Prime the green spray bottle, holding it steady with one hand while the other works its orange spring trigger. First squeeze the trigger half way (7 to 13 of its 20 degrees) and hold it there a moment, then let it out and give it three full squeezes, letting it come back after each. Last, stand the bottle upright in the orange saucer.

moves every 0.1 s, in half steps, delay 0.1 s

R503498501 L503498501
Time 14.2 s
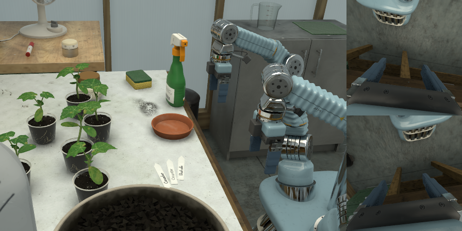C528 R545645565500600500521500402094e610623593 L566645466500600500521500402094e636625463

R503492501 L503492501
R502480499e499484498 L500480500e498484501
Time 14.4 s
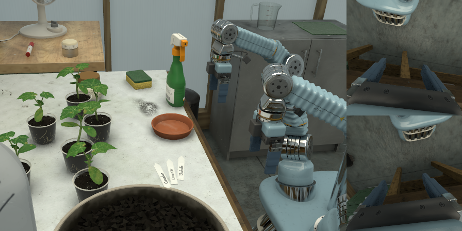C528 R545645565500600500521500402094e610623593 L566645466500600500521500402094e636625463

R500464500e499466498 L500464500e498466501
R501450502e498456497 L501450502e497456499
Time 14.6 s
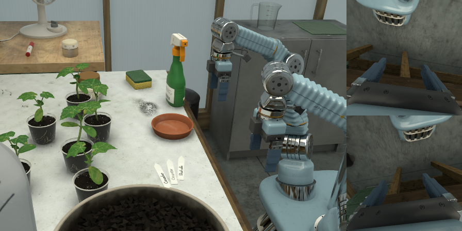C528 R545640565500600500521500402094e610620592 L566640466500600500521500402094e636622463

R503444501e494456494 L503444501e494458501
R502446499e495458496 L502446499e494458501
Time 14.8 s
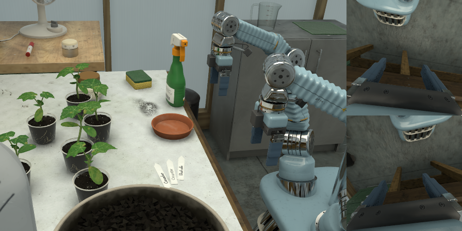C528 R545634565500600500521500402094e609616592 L566634466500600500521500402094e635617463

R500452500e498456497 L502452499e497456502
R501454502e499456498 L501454502e498456501
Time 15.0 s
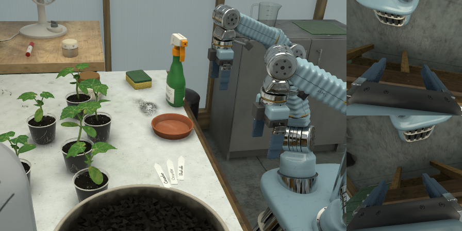C528 R545631565500600500521500402094e609611592 L566631466500600500521500402094e635613463

R503456501e500456500 L501456502e500456500
R503458501e501456502 L503458501e502456499
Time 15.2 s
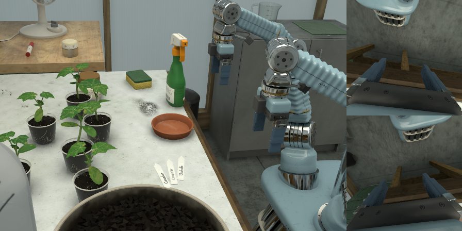C528 R545626565500600500521500402094e609606592 L566626466500600500521500402094e635608463

R502466499e504456507 L503466501e507456496
Re503472505 Le505472497
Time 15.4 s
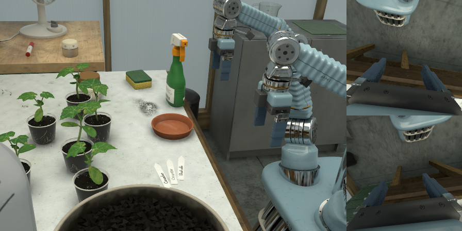C528 R545623565500600500521500402094e609602592 L566623466500600500521500402094e636604463

hold
R501498502 L502496499
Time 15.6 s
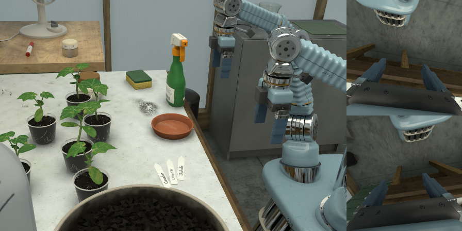C528 R545622565500600500521500402094e610600593 L566623466500600500521500402094e636602462

hold
hold
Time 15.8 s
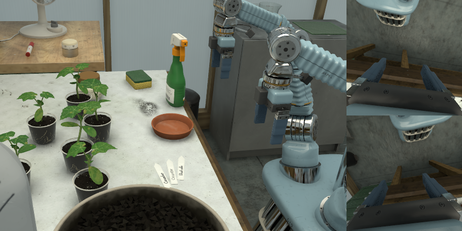C528 R545622565500600500521500402094e610601593 L566622466500600500521500402094e636602462

hold
R497496499496504500487 L498494508498500504486
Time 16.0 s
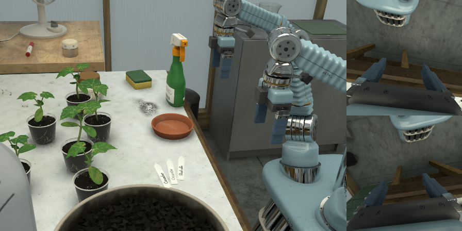C528 R545622565500600500521500402094e610601593 L566622466500600500521500402094e636602463

R492494498490512499500 L492492518496498509500
R484494496482522497500 L483486533494498517500
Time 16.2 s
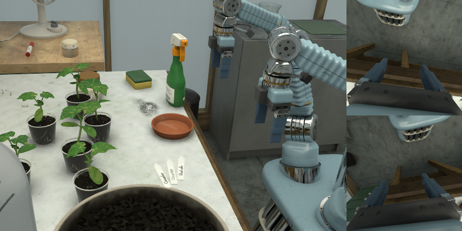C528 R544622565500600497518497402081e609601593 L565622468497600499522499402080e636602463

R477496493475532494500 L474480546492498526500
R469494491469540491500 L467476559489498532500
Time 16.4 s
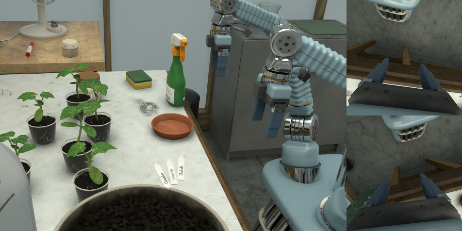C528 R541622564502599488507488401081e607601592 L563620472489599496523498403080e638602464

R463492489464546486500 L464472568487496538500
R461492488463546485500 L463470571487496540500
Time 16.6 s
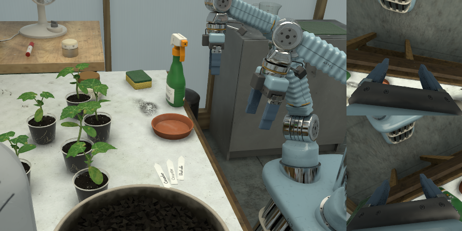C528 R537621563504597476490476403081e604602592 L559618479477597491524497403080e639601466

R461492488463546480500 L461470572487496540500
R461490488463546477500 L461468572488496539500
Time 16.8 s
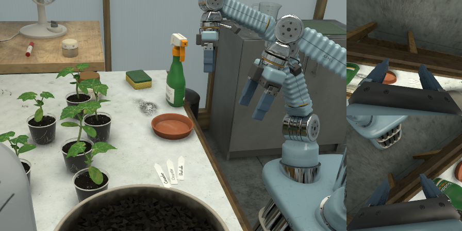C528 R532621561505591459468463413081e600604592 L553614488460590484527495404080e640600467

R461490488464544475500 L461468572488496539500
R461488488462542471500 L463468571488498539500
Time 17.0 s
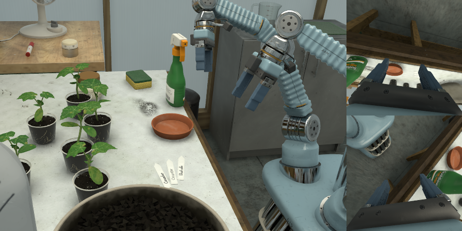C528 R529620560506586450455458421081e596606592 L550612494451585481529495404080e640600470

R461488488463540469500 L465468570488498539500
R461488488464538466500 L465466570489498541500
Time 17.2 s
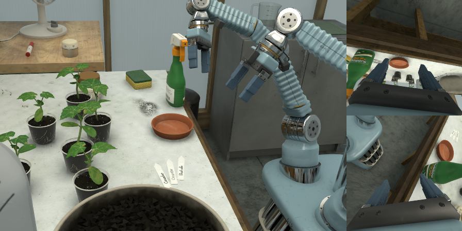C528 R523619559508576436436454438081e592608593 L545608503438575476530495405080e639599472

R462486490464534463500 L465466570489498541500
R462484490465532460500 L464466572489498541500
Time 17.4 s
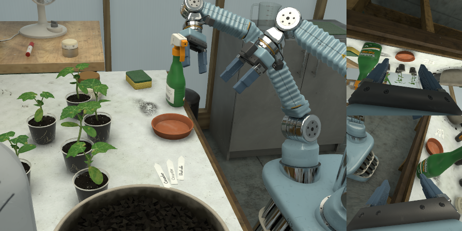C528 R519618558509566426423457452081e588611594 L541605510428564473532496405080e638599475

R462486490466530458500 L464466572488498539500
R462486490465528456500 L466464571489498541500
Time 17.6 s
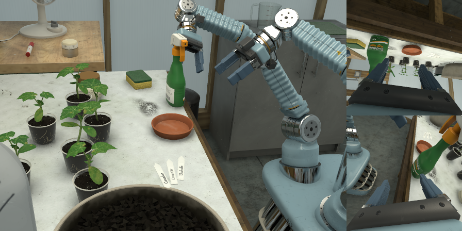C528 R516617558510558419415463463081e583614595 L538603516422555471533496406080e636599480

R462486490465526456500 L467464570489498541500
R463486492467522457500 L470466567490498538500
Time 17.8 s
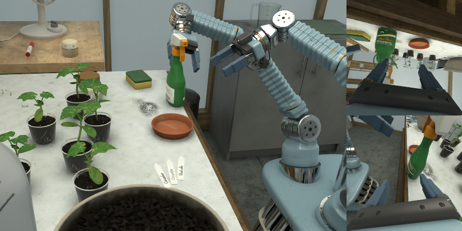C528 R511615557510543410406476478081e580617597 L534598525414539468534498406080e634600484

R465486493471516459500 L475468559490498534500
R473486493475512466500 L477472548492500530500
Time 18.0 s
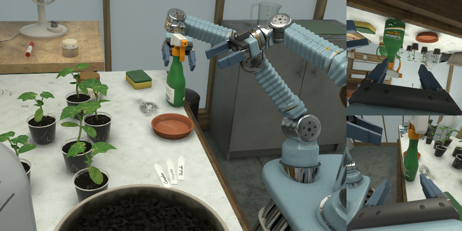C528 R507614556511532406402488484081e576620598 L531596531410528466535499406080e632600489

R480488493481508472500 L483478538494500525500
R488492495486506480500 L491484524496500516500
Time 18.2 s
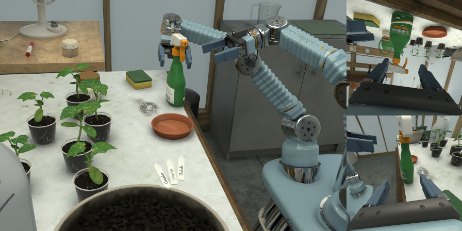C528 R506614556511527404401495487081e574622598 L530594534409522466535500406080e630601493

R492494498491504489500 L495490515498500508500
hold
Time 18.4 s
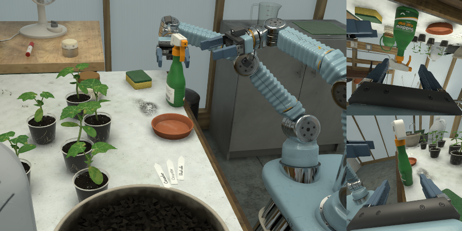C528 R504613556511522403401499489081e573623599 L529593536408518465535500406080e630601494

L503494501499500503500
hold
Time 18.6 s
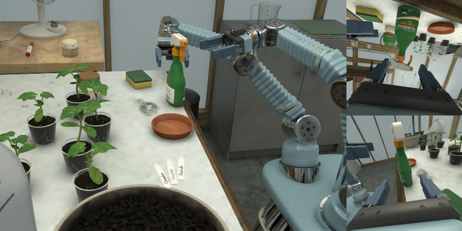C528 R504613556511522403401499489081e573623599 L529593536408517465535500406080e629601495

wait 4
R505494497 L504496495
L504494495
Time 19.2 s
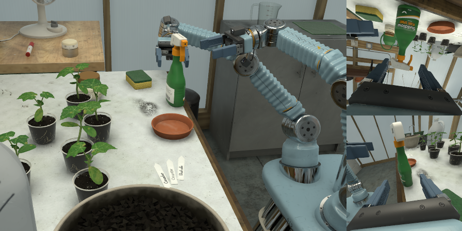C528 R504613556511522403401499489081e574623599 L529593536408517465535500406080e630601494

hold
hold
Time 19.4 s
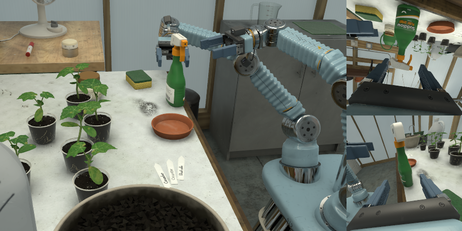C528 R504613555511522403401499489081e574623599 L529593536408517465535500406080e630601494

hold
R504500486
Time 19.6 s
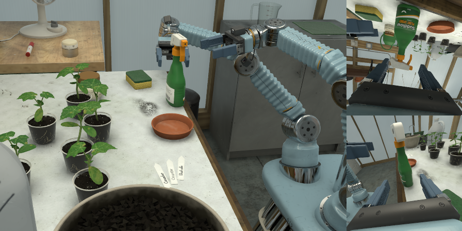C528 R504613555511522403401499489081e574623599 L529593536408517465535500406080e630601494

R504504472
R506510455502502499500
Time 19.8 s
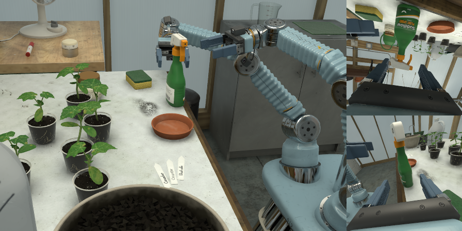C528 R505614552511522403401500489081e575622598 L529593536408517465535500406080e630601494

R507514440
R508516430
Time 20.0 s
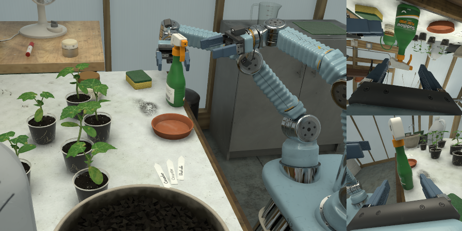C528 R505615547510523403401500489081e577619596 L529593536408517465535500406080e630601494

R508514430500502500500
R509514432
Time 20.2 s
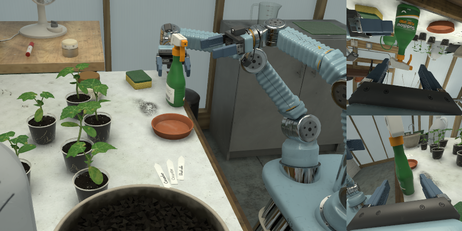C528 R506618538510523403400500490081e579617594 L529593536408517465535500406080e630601494

R510512434e510488471
R508510442
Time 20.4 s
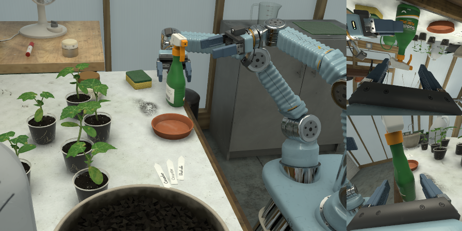C528 R506619533510522403400500490081e580616591 L529593536408517465535500406080e630601494

R507506452
R504504467
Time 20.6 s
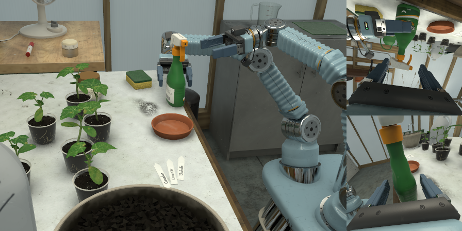C528 R507620528510523403400500490081e581615589 L529593536408517465535500406080e630601494

R504502479
hold
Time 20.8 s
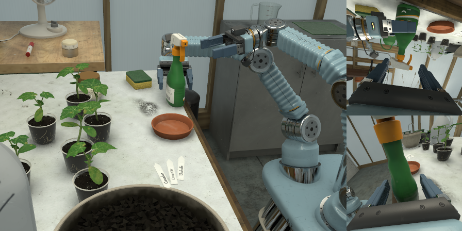C528 R507621526510523403400500490081e581615588 L529593536408517465535500406080e630601494

hold
hold
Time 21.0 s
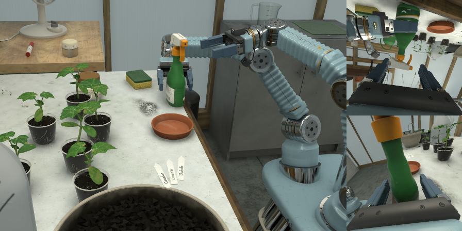C528 R507621525510523403400500490081e581615588 L529593536408517465535500406080e630601494

R502496499500500500492
hold
R502496499500500500492
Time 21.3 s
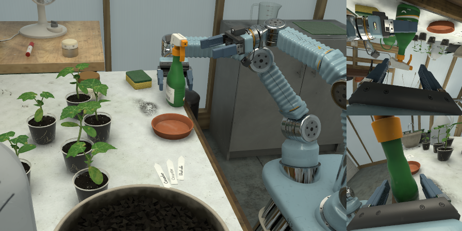C528 R507621525510523403400500490073e581615588 L529593536408517465535500406080e630601494

hold
R503498498500500500492
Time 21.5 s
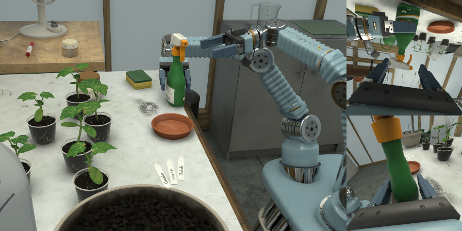C528 R507621525510523403400500490068e581615588 L529593536408517465535500406080e630601494

R503498498
R502496499500500500492
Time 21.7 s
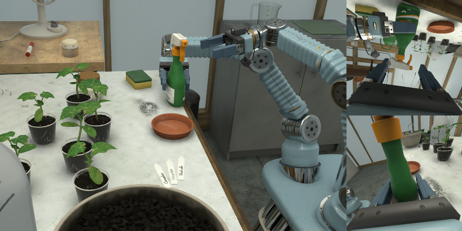C528 R507621525510522403400500490060e581615588 L529593536408517465535500406080e630601494

R502496499
hold
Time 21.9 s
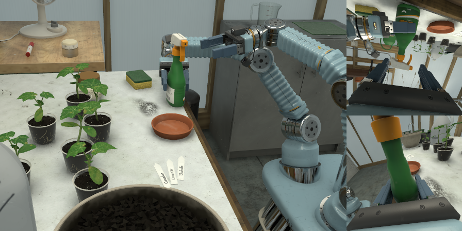C528 R507621525510522403400501490057e581615588 L529593536408517465535500406080e630601494

hold
R503496498500500500492
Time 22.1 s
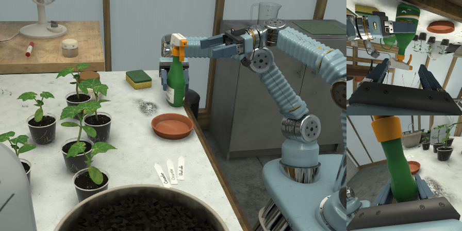C528 R507621525510522403400500490057e581615588 L529593536408517465535500406080e630601494

hold
hold
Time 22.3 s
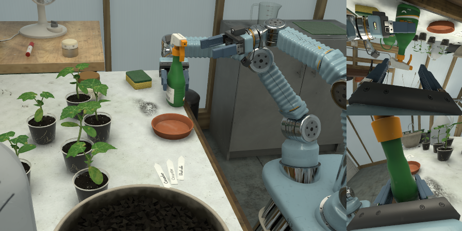C528 R507621525509522403400500490057e581615588 L529593536408517465535500406080e630601494

hold
L495498496500502500500
L485502490500504500500
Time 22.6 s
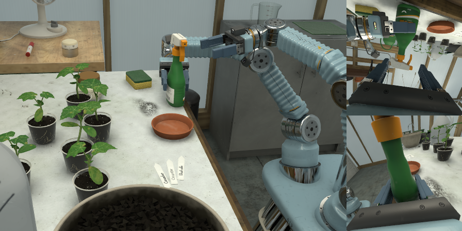C528 R507621525509522403400500490057e581615588 L528593536408517466535500406080e630601494

L471504482500506500500
L458506476500506500500
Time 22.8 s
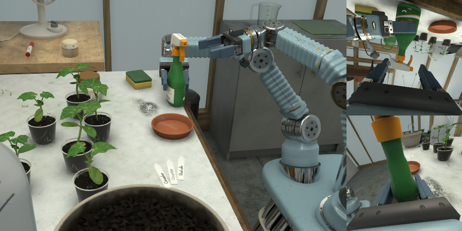C528 R507621525509522403400500490057e581615588 L525593535407517467533500406080e629601493

L450508474500506500500
R502496499 L446510476500506500500
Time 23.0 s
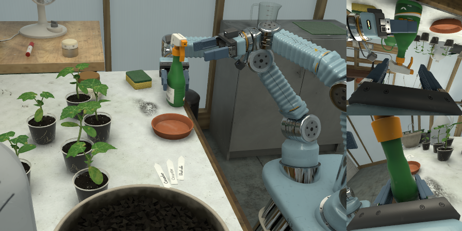C528 R507621525509522403400500490057e581615588 L520595532406517469531500405080e627602492

L446508476
L447508478
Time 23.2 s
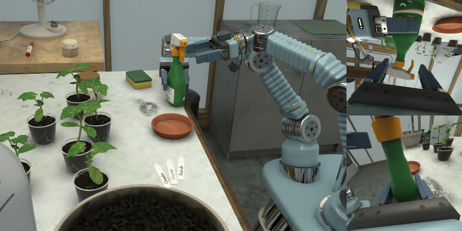C528 R507621525510522403400500490057e581615588 L514596530406517471530500405080e625603492

L455506483500502500500
L465502488501502502493
